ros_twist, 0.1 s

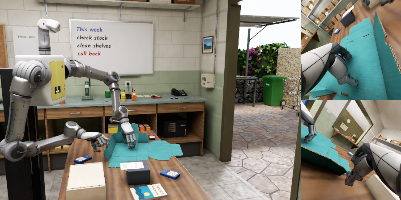R 384 -47 74, 52 -13 -85, 82 -20 53, 24, tips 15 22 122, 17 78 124, 7 47 80, -11 44 71. L 499 180 24, 6 2 -100, -50 87 -1, 79, tips 11 -3 134, 25 -99 135, 7 -99 135, -11 -100 132. Base. Camera 689 -1428 619, -2 98 -17, 100 2 0

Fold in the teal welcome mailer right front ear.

right_twist: {linear: {x: 0.000, y: 0.000, z: 0.000}, angular: {x: 0.00, y: 0.00, z: 0.00}}
right_gripper: {position: 0.024}
right_thumb: {thumb_x: 0.000, thumb_y: 0.000, thumb_z: 0.000}
right_index: {index_x: 0.000, index_y: 0.000, index_z: 0.000}
right_middle: {middle_x: 0.000, middle_y: 0.000, middle_z: 0.000}
right_ring: {ring_x: 0.000, ring_y: 0.000, ring_z: 0.000}
left_twist: {linear: {x: 0.000, y: 0.000, z: -0.050}, angular: {x: 0.00, y: 0.00, z: 0.00}}
left_gripper: {position: 0.080}
left_thumb: {thumb_x: 0.000, thumb_y: 0.000, thumb_z: 0.000}
left_index: {index_x: 0.000, index_y: 0.000, index_z: 0.000}
left_middle: {middle_x: 0.000, middle_y: 0.000, middle_z: 0.000}
left_ring: {ring_x: 0.000, ring_y: 0.000, ring_z: 0.000}
cmd_vel: {linear: {x: 0.000, y: 0.000}, angular: {z: 0.00}}
